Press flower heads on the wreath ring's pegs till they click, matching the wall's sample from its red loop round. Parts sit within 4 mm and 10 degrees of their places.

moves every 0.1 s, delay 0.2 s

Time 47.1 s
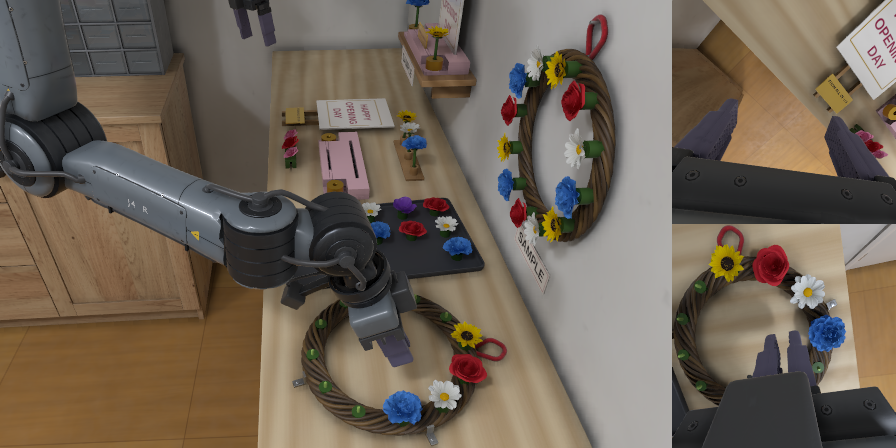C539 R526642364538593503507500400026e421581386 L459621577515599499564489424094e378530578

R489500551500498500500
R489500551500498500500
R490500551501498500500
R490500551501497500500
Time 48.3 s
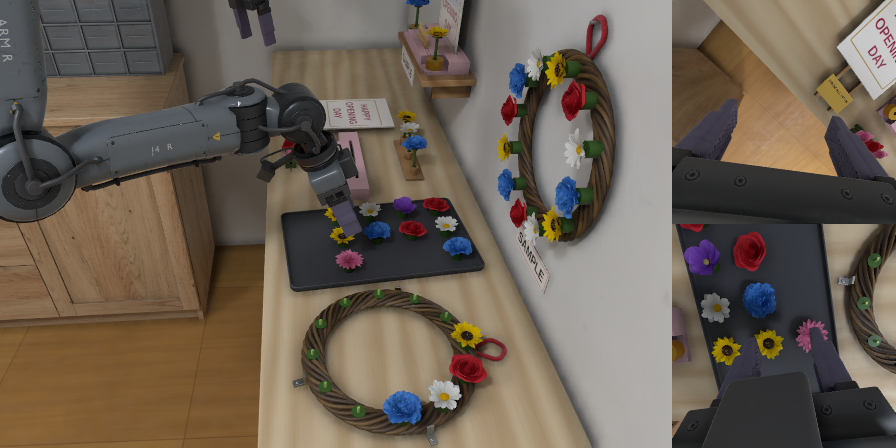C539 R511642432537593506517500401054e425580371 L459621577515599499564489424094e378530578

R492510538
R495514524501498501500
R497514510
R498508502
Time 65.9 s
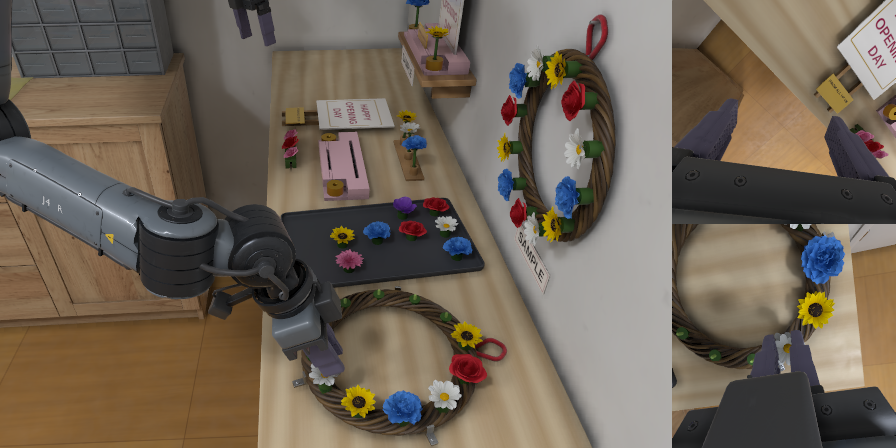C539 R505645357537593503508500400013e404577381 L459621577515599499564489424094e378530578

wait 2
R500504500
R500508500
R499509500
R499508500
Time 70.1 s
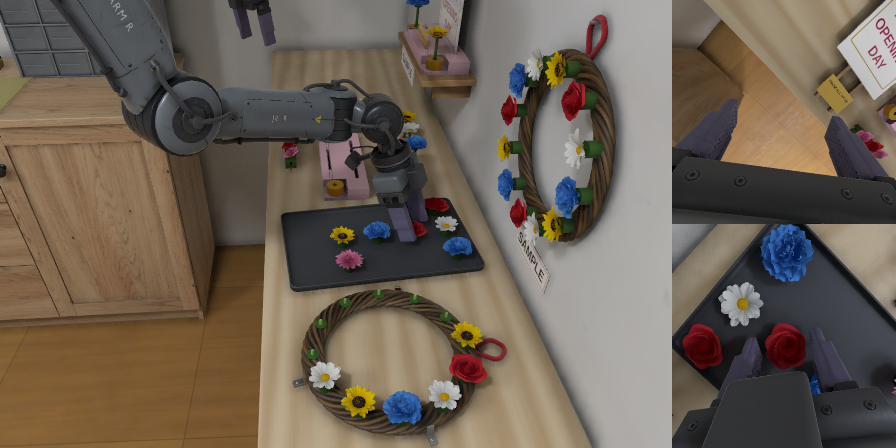C539 R542657439533593483456499410054e456578401 L459621577515599499564489424094e378530578

R500500500500500500495
hold
R500500500500500500495
hold
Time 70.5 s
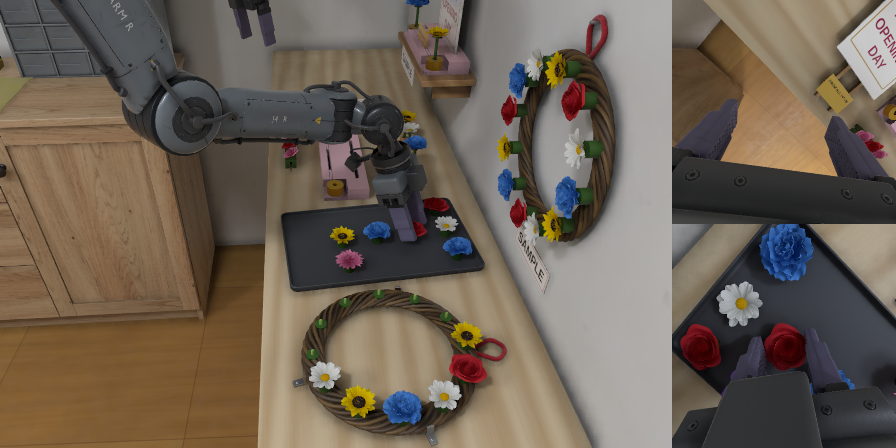C539 R542657439533593483456499410044e456578401 L459621577515599499564489424094e378530578

R500500500500500500495
hold
hold
R500500500500500500495
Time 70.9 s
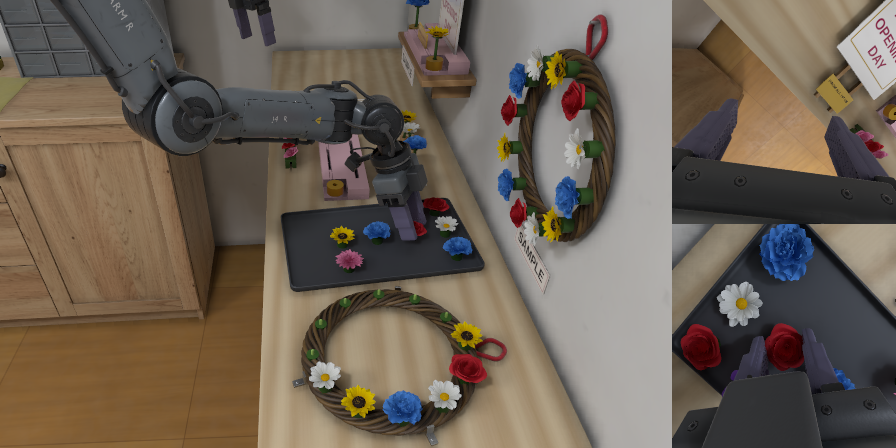C539 R542657439533593483456500410037e456578401 L459621577515599499564489424094e378530578

R500498500
R500488499
R499476497500500500496
R494467489500501500496
R488464480500502500505e499503462
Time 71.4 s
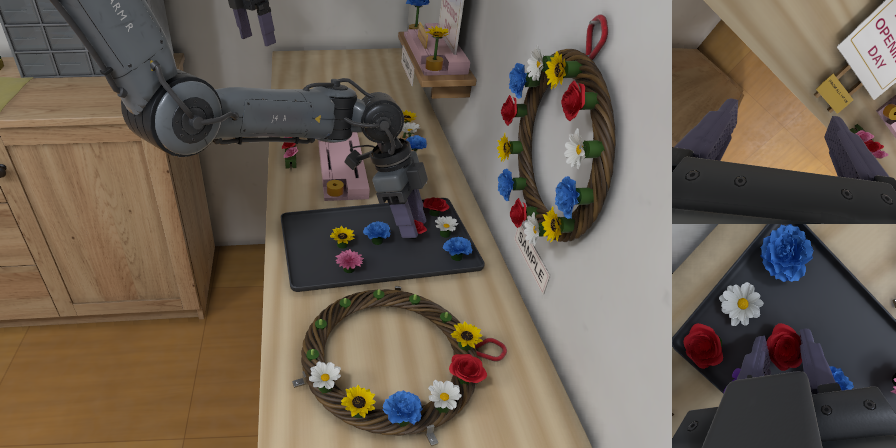C539 R542653438533593483456500410034e455579398 L459621577515599499564489424094e378530578

R480474469
R476487460500501500505
R473496457500502500500
R473500457500502501506
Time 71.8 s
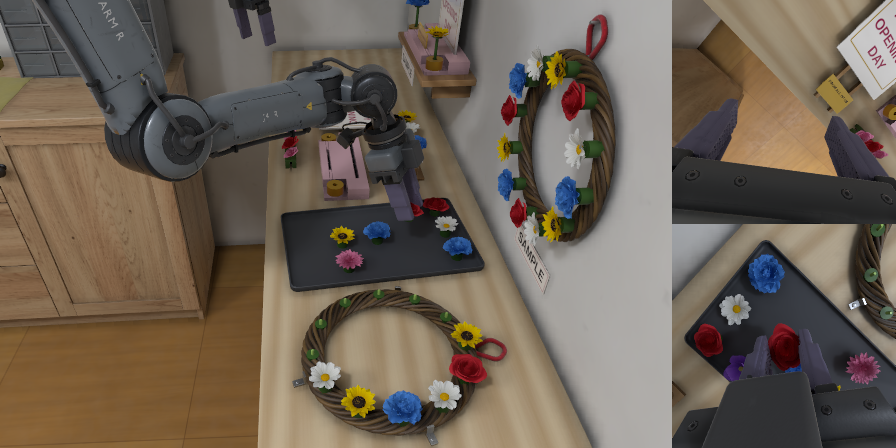C539 R535640428533593483454500411031e451580380 L459621577515599499564489424094e378530578

R474501457
R474501457499501500500
R473501457499502500500
R474500457
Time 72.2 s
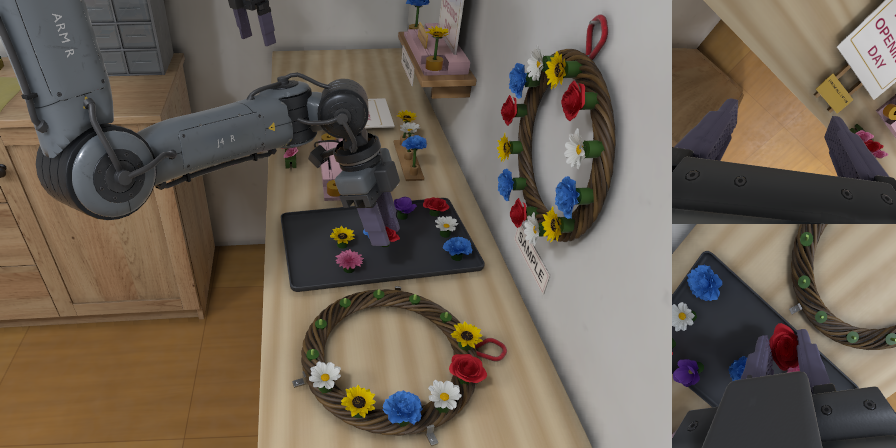C539 R523640409532593483452500412029e436580366 L459621577515599499564489424094e378530578

R474500458500501500500
R474501458500502499500
R474502457
R475503458499501500500
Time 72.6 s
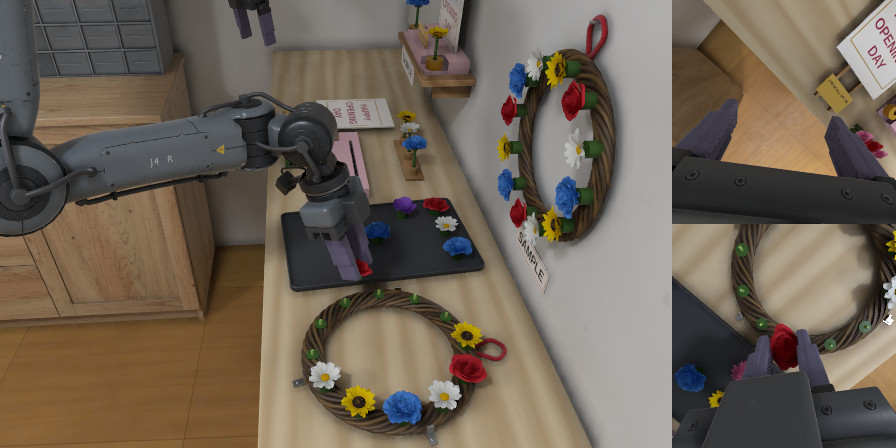C539 R511640390532593482450500413028e414576362 L459621577515599499564489424094e378530578

R478510464499502500500
R483516472
R489518484500501500500
R496516494
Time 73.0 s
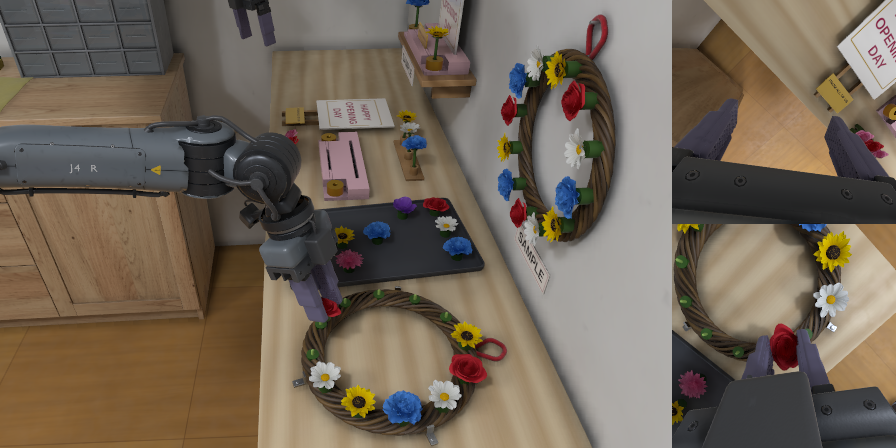C539 R501643373531593481448500414028e397572371 L459621577515599499564489424094e378530578

R500509499
hold
hold
R500505500
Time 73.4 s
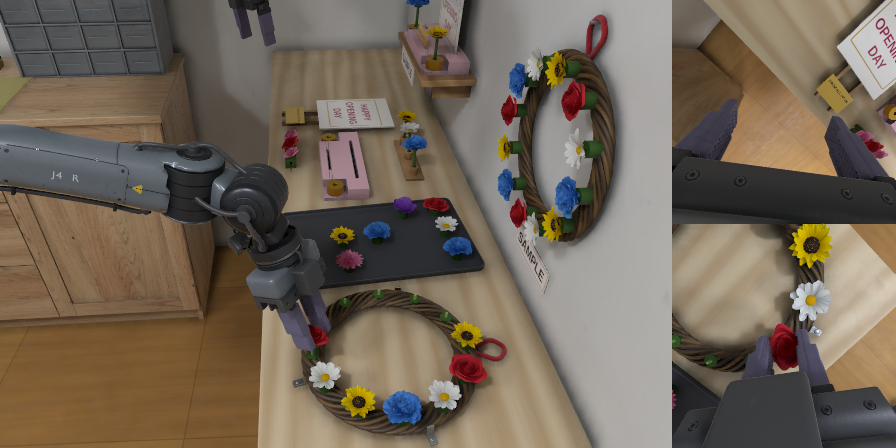C539 R499648370531593480448500415028e396572373 L459621577515599499564489424094e378530578

R500510500
R500509501
R500505500
R500502500
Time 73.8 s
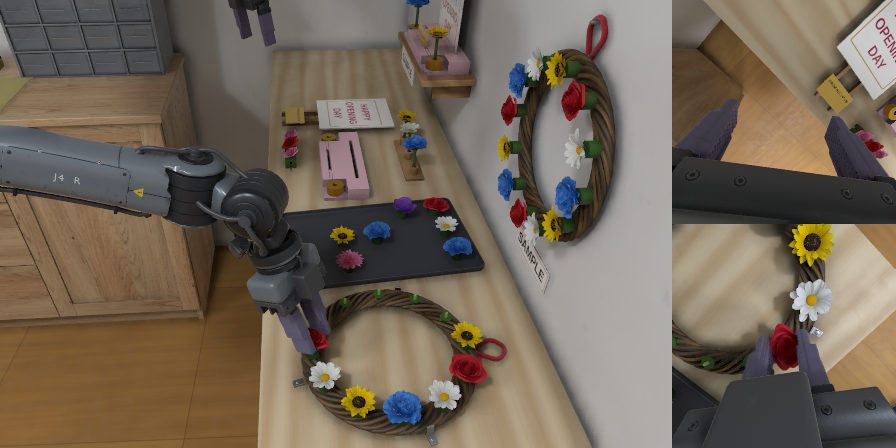C539 R499651370531593480448500415028e396573374 L459621577515599499564489424094e378530578

hold
hold
R500501500500500500525
hold
hold
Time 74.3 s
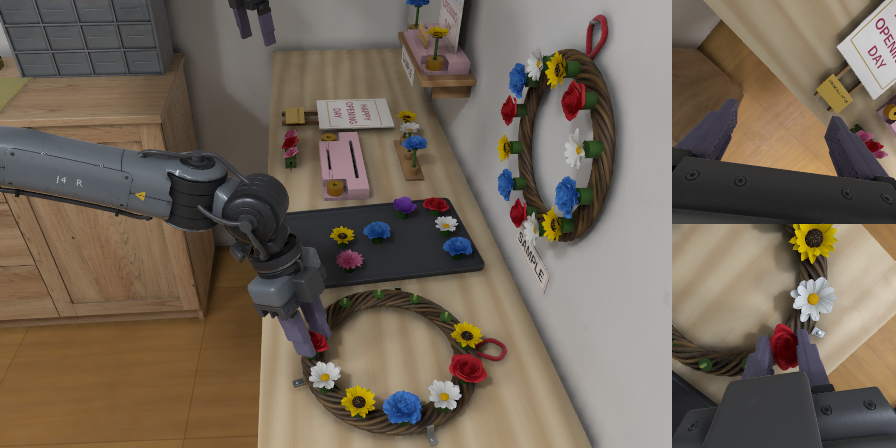C539 R499652370531593480448500415028e397573374 L459621577515599499564489424094e378530578

hold
hold
hold
R501493499
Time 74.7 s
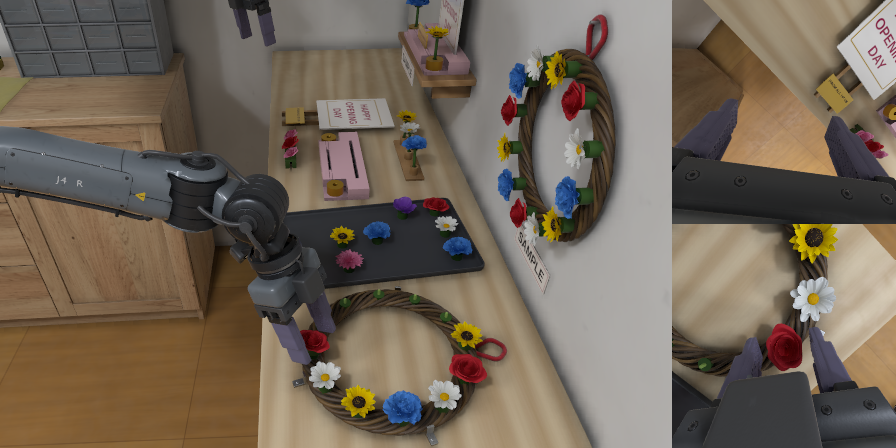C539 R499652370531593480448500415053e397573374 L459621577515599499564489424094e378530578

R504480497
R504478496500500500460
R502488498
R501496500
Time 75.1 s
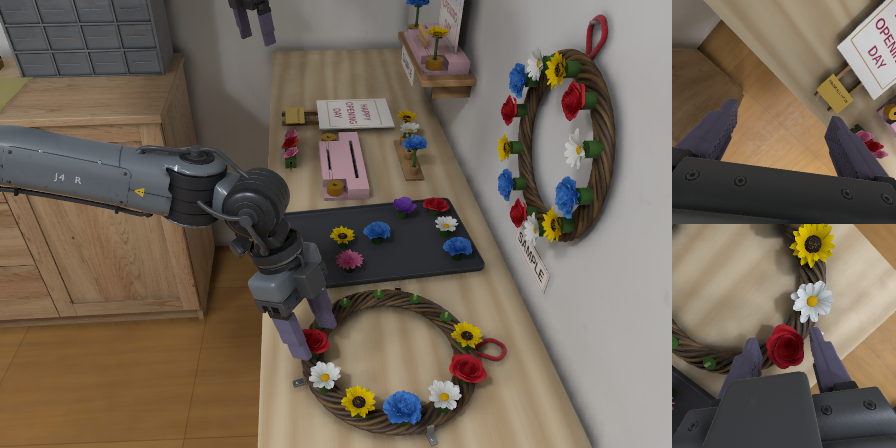C539 R500646369531593481448500415053e396572373 L459621577515599499564489424094e378530578

hold
hold
hold
hold
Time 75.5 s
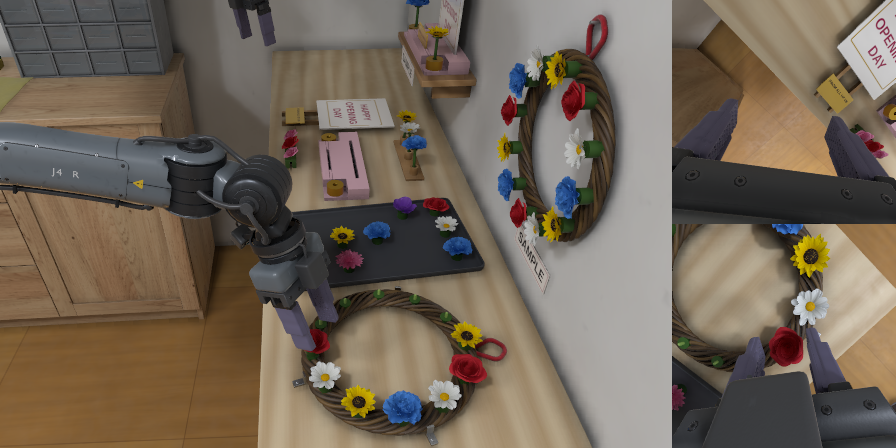C539 R500645369531593481448500415032e396572372 L459621577515599499564489424094e378530578

hold
hold
R500504500
R499508500
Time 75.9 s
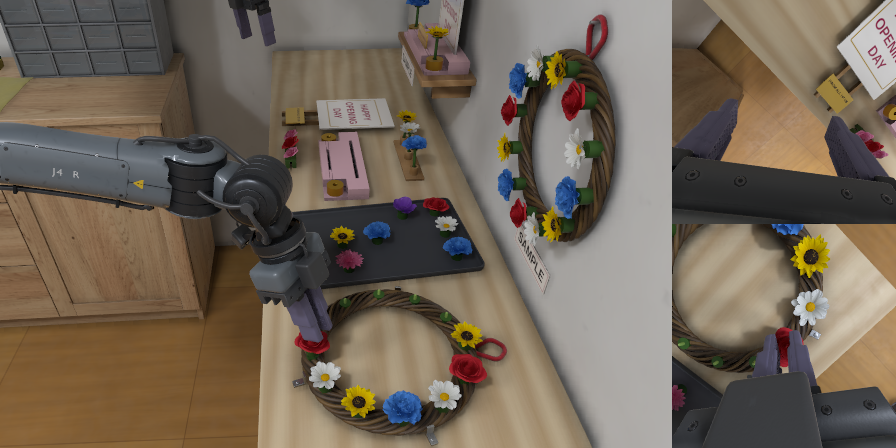C539 R500645369531593481448500415013e396572372 L459621577515599499564489424094e378530578

R499509501
R499508501
R500507501
R499506502
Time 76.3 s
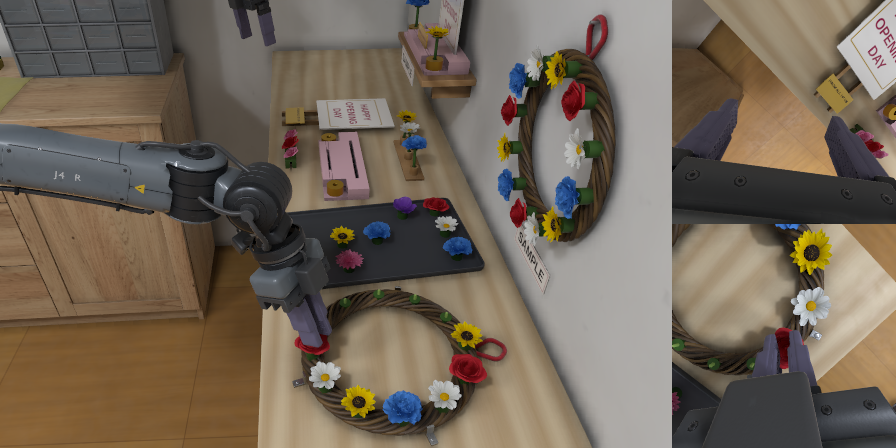C539 R500648369531593480448500415013e397573373 L459621577515599499564489424094e378530578

hold
R499503501
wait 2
R500495505500495500500
R503487510500490500540
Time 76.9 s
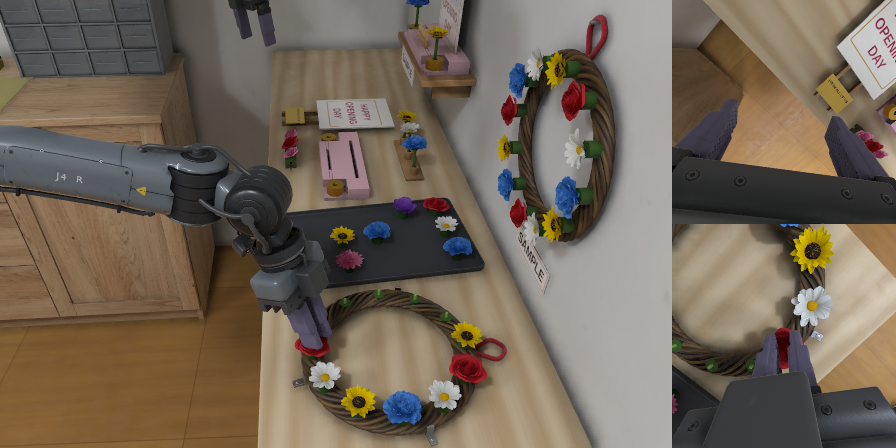C539 R500648369531593480448500415013e397573373 L459621577515599499564489424094e378530578

R508485520501486500540
R513489531501483500540
R515494537500482500540
R515498538500482500540
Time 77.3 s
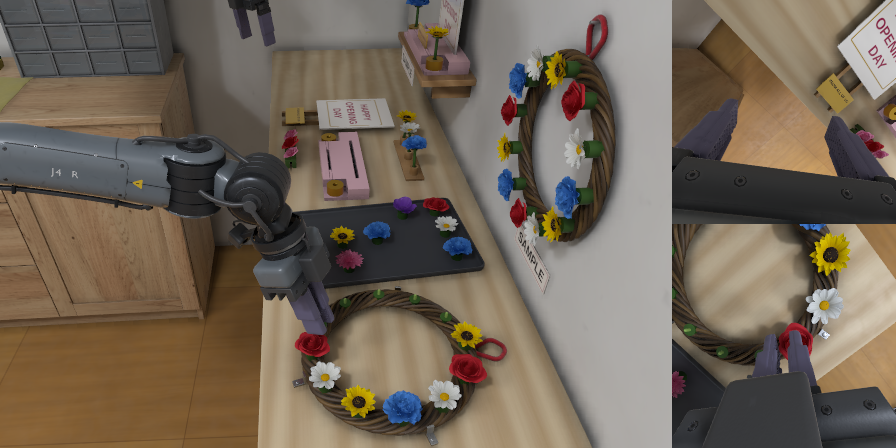C539 R503644376534593486463500407013e397573371 L459621577515599499564489424094e378530578

R514499537500482501536
R514499538500482500500
R515500538501481500500
R514501537501482500500
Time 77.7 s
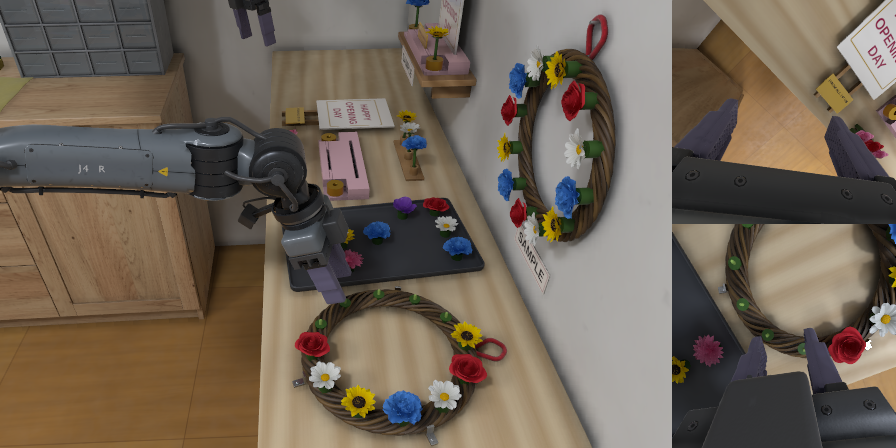C539 R509642392536593496490499400056e405575369 L459621577515599499564489424094e378530578

R514500538500482500500
R514500538500482500500
R514499538500482500500
R513500538500482501500
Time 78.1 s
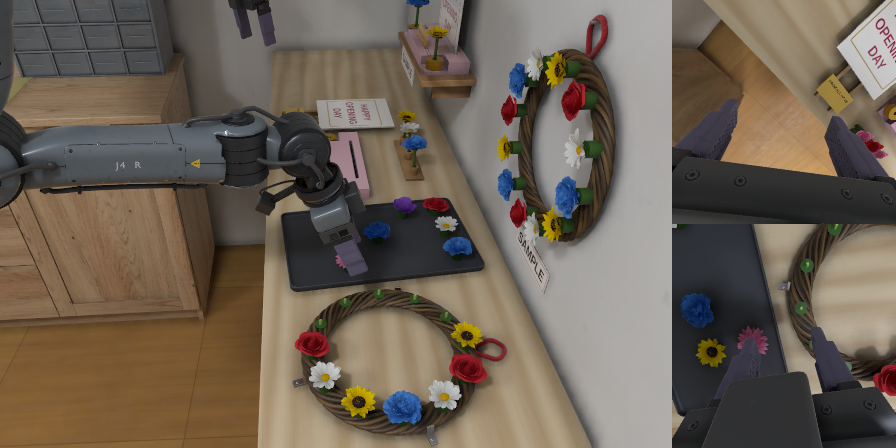C539 R516643409536593506519499402057e414579373 L459621577515599499564489424094e378530578

R513501537501481501500
R513502537501481500500
R511506533500482500500
R509509526500483500500
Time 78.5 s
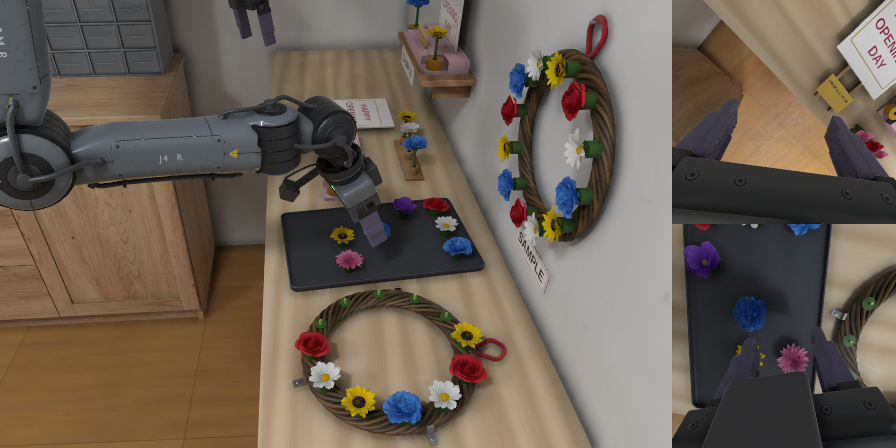C539 R522643426532593517546500411057e424581381 L459621577515599499564489424094e378530578

R505511516501487500500
R502511507501491500500
R500507501
R500502500500499500500
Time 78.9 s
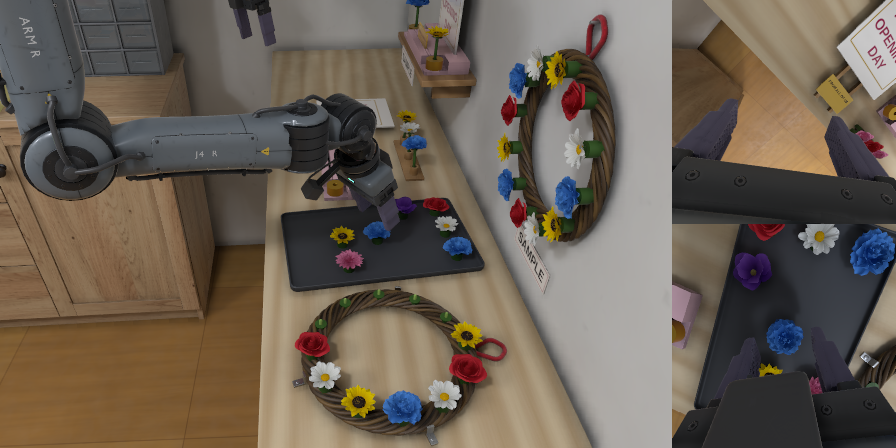C539 R525647436527593524565500424057e430582385 L459621577515599499564489424094e378530578

hold
hold
R501510500
R502520500
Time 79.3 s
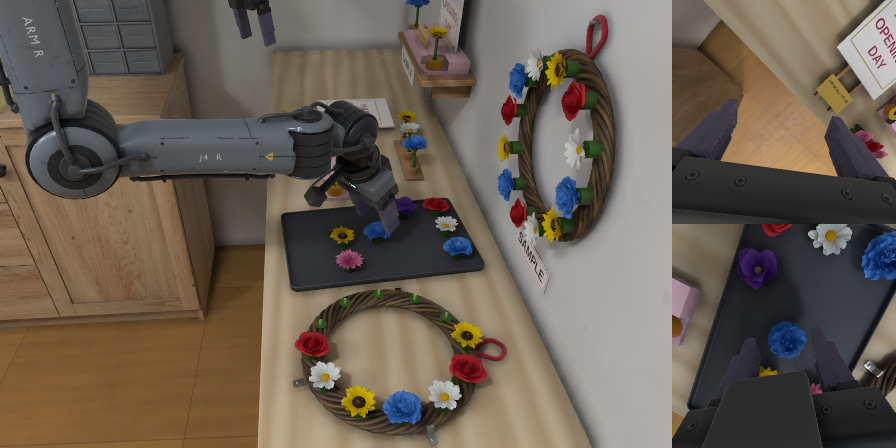C539 R525648436527593524567500426057e430582385 L459621577515599499564489424094e378530578

R502520500
R501514500500500500495
R500508500
hold
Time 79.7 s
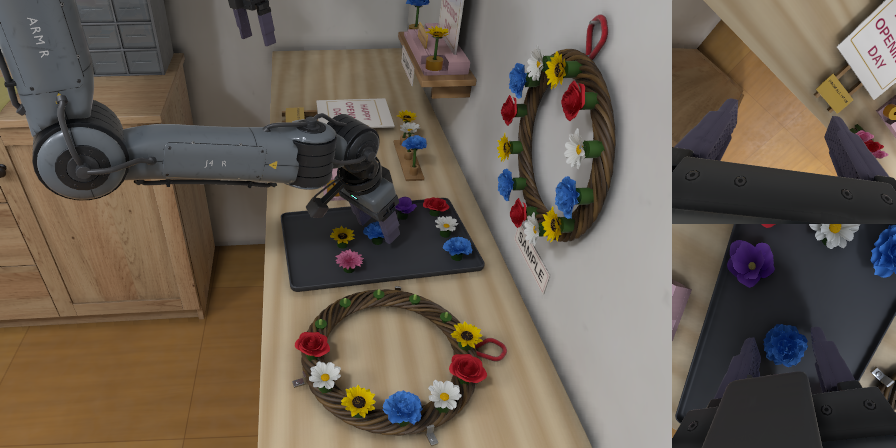C539 R526656436527593524567500426057e433582384 L459621577515599499564489424094e378530578

hold
hold
R500500500500500500495
hold
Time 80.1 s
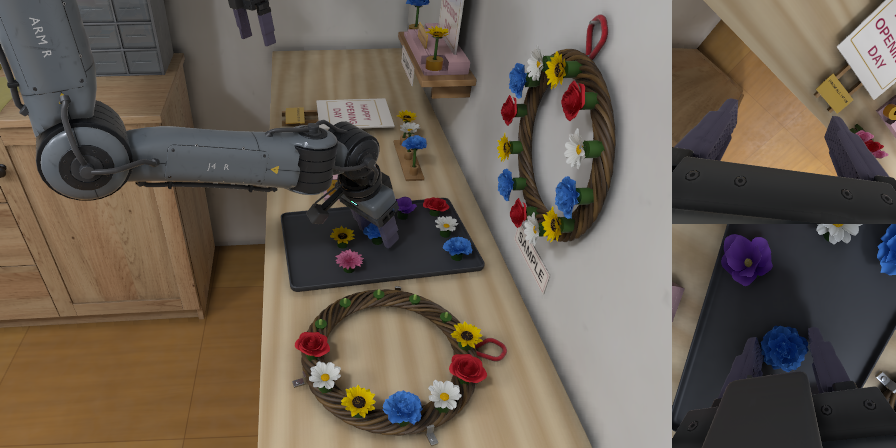C539 R526657436527593524567500426052e433582384 L459621577515599499564489424094e378530578

R500500500500500500495
hold
R500500500500500500495
hold
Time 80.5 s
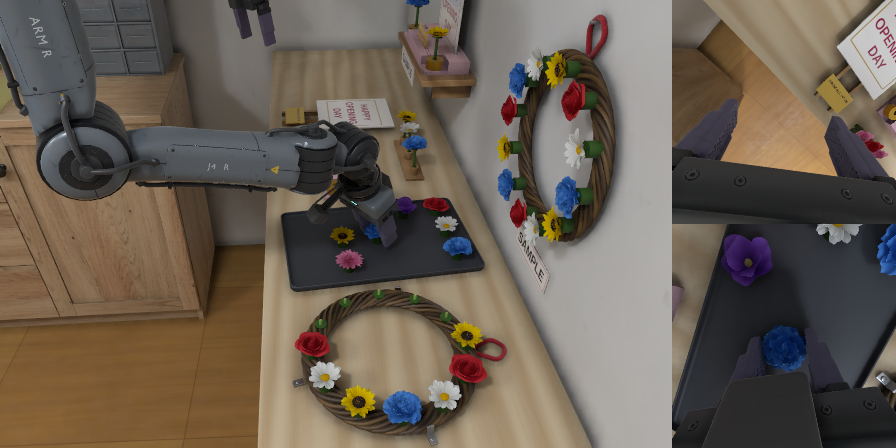C539 R526657436527593524567500426044e433582384 L459621577515599499564489424094e378530578

R500500500500500500495
R500498500
R500488500500501500500
R499476498500501500496
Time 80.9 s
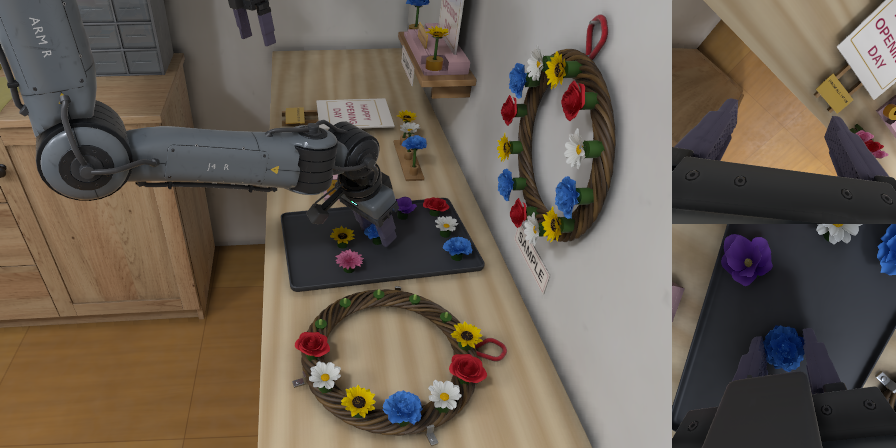C539 R526657436527593524567500426040e433582384 L459621577515599499564489424094e378530578

R495467490500501500496
R490465479500502500505
R485474468
R481487460500502500505
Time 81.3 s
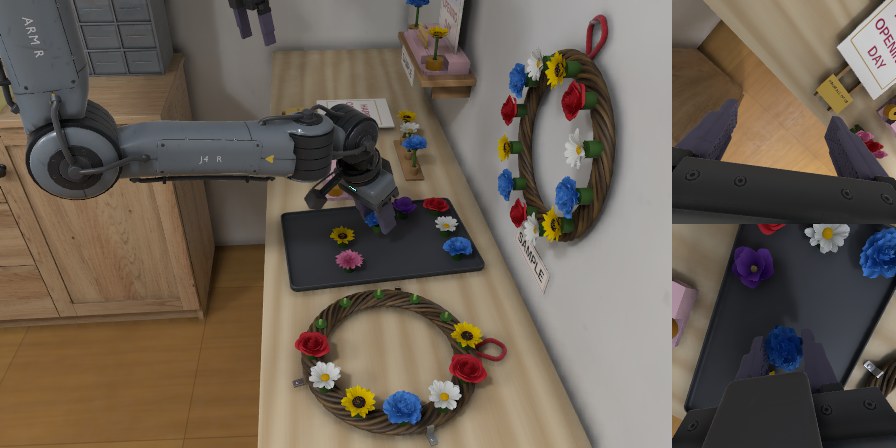C539 R524645433527593524566500424037e426582385 L459621577515599499564489424094e378530578

R479495456
R479499454500502501505
R480500455
R480501456499502500505e484496503
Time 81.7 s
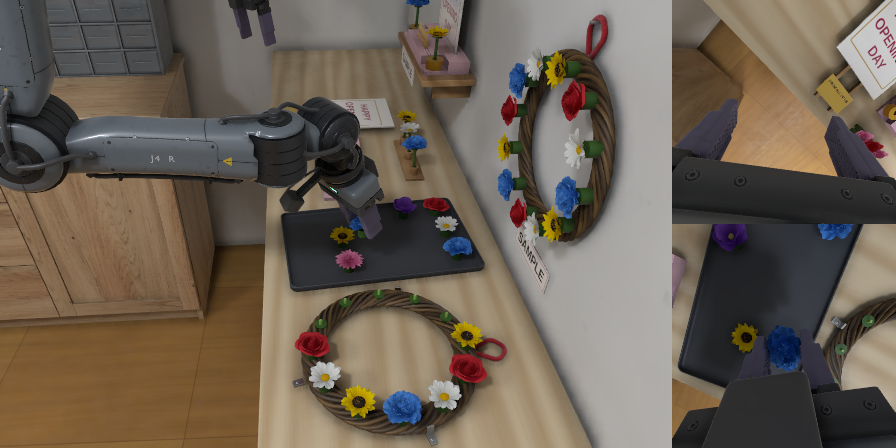C539 R516639415528593523564500423033e413580389 L459621577515599499564489424094e378530578

R479502455499502500500e488497490
R479504455500502500505e491498489
R482510462e491497490
R486516472500502500500
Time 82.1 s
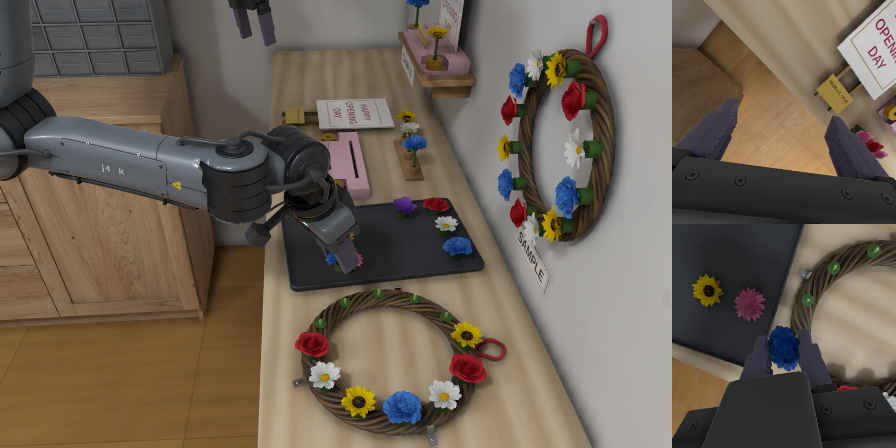C539 R506640395528593522561500421030e407578387 L459621577515599499564489424094e378530578

R493518484
R498516493
R500509499
hold
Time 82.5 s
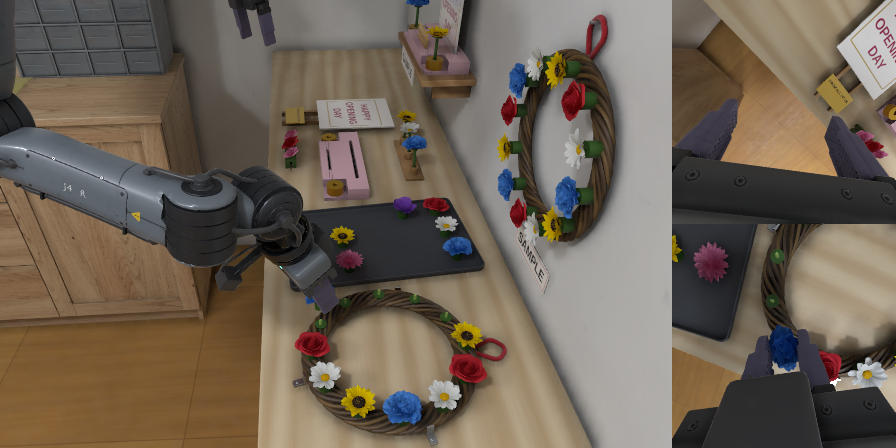C539 R501647385529593522560500420029e404577383 L459621577515599499564489424094e378530578

hold
hold
R500505500
R500510500
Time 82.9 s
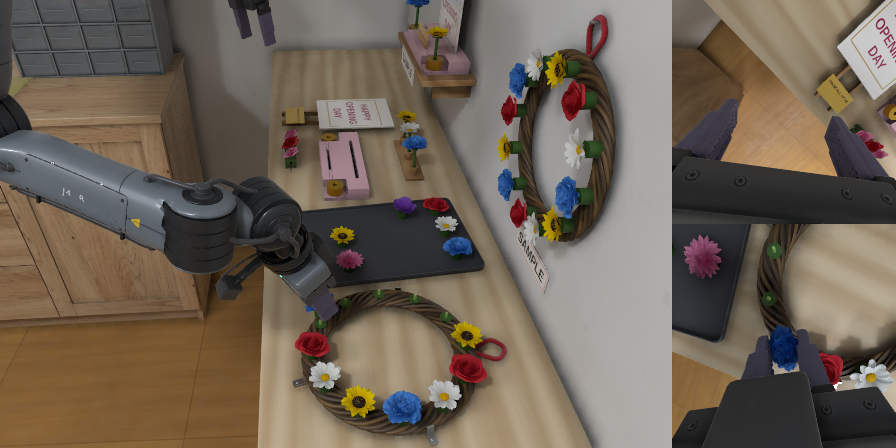C539 R501648385529593521560500420029e404577383 L459621577515599499564489424094e378530578

R500509500
R500505500
R501502500
hold
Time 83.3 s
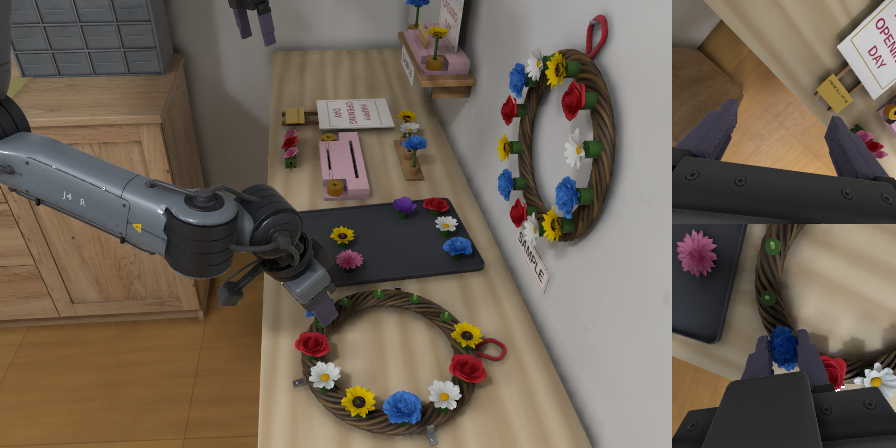C539 R501651385529593521559500420029e404577382 L459621577515599499564489424094e378530578

hold
R500501500500500500524
hold
hold
hold
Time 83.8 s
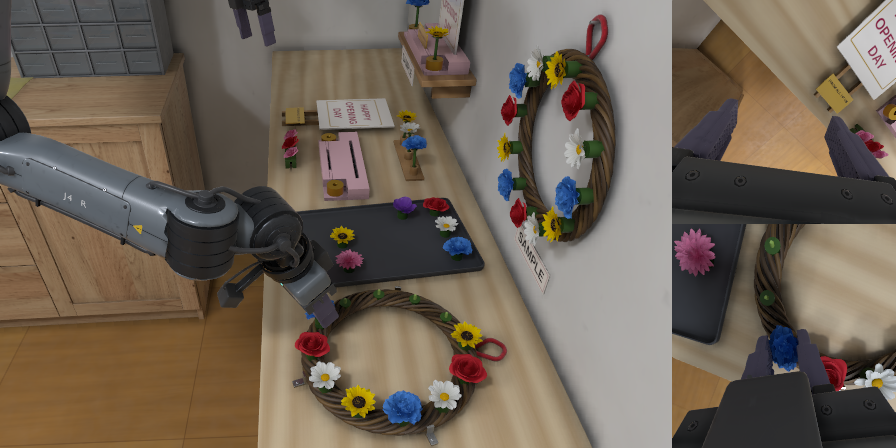C539 R501652385529593521560500420029e404577382 L459621577515599499564489424094e378530578

hold
hold
R502492501
R504479503
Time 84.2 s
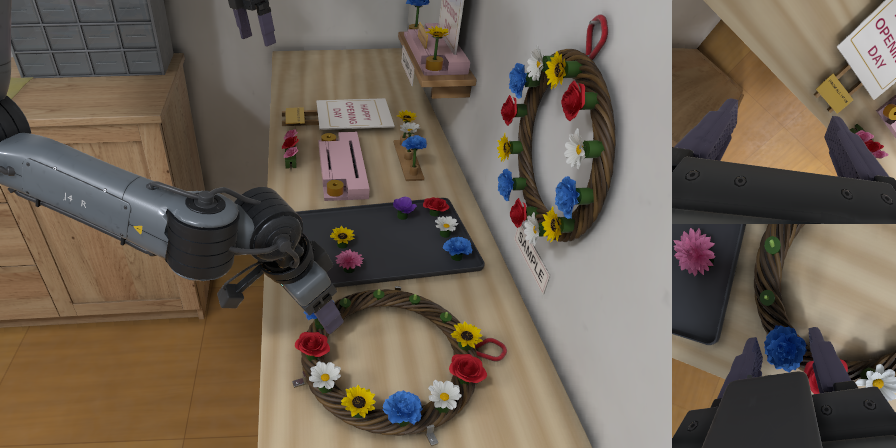C539 R501652385529593521560500420053e404577382 L459621577515599499564489424094e378530578

R505477504500500500460
R502487502
R500496501
hold
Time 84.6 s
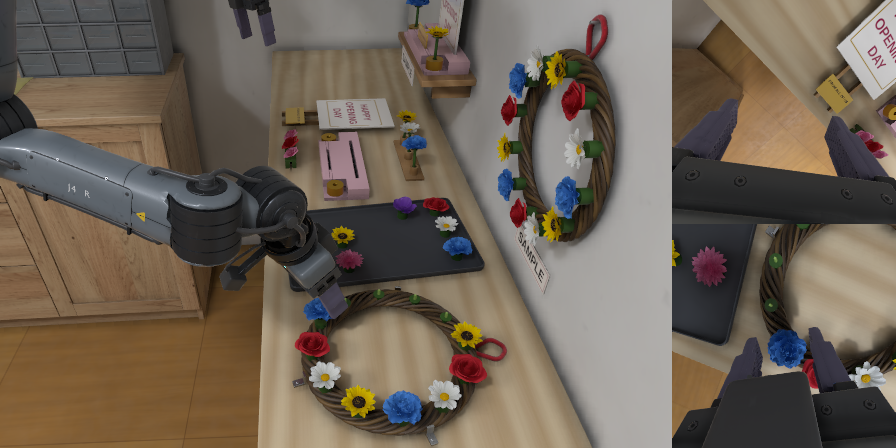C539 R503644386529593521559500420053e405577384 L459621577515599499564489424094e378530578

R500500500
hold
hold
R500500500
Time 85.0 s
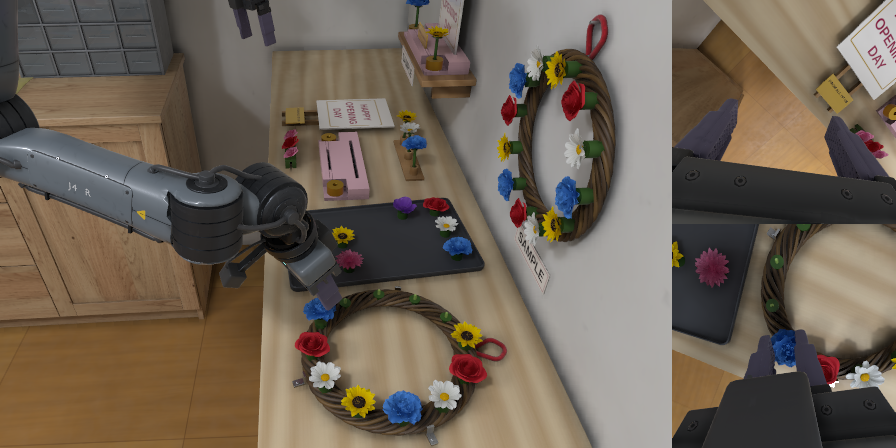C539 R503644386529593521560500420012e405578384 L459621577515599499564489424094e378530578

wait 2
R500504500
R500508500
R499509500
R499508500
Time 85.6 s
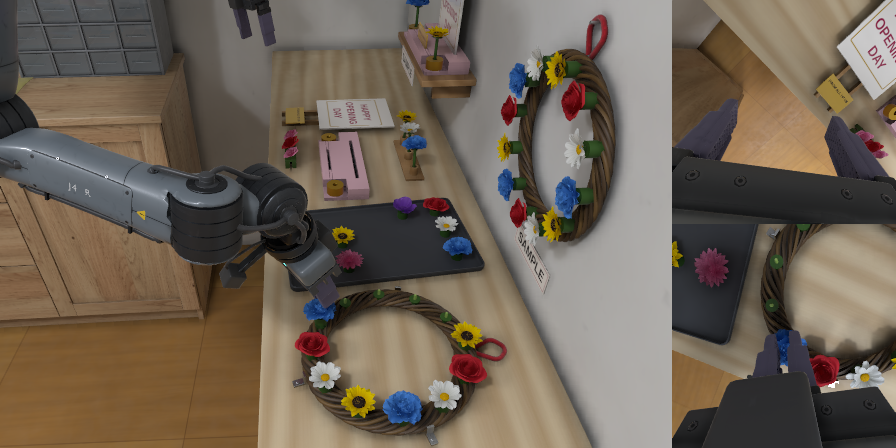C539 R503645386529593521560500420013e405577383 L459621577515599499564489424094e378530578

R498508501
R497507501
R498506501
R498505501
